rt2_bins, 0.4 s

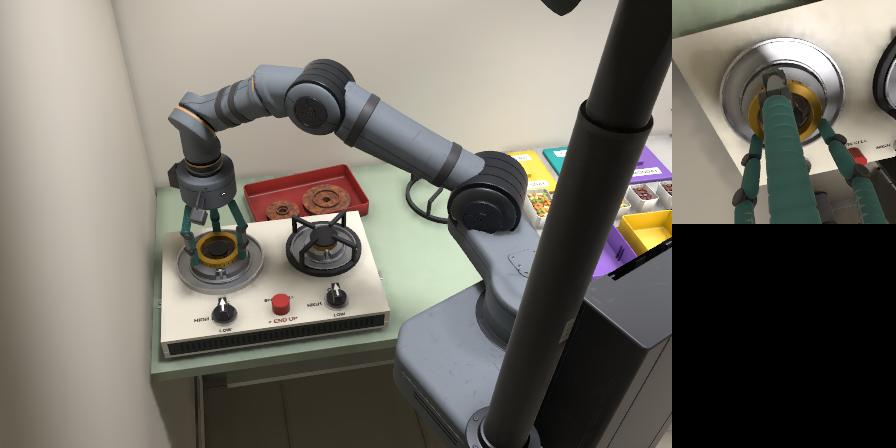R 596 259 103, 0 0 -100, 13 -99 0, 88. Base. Camera -287 565 987, 62 -41 -67, -54 -84 1

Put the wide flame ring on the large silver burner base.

0 128 128 123 128 128 128 98 128 128 128
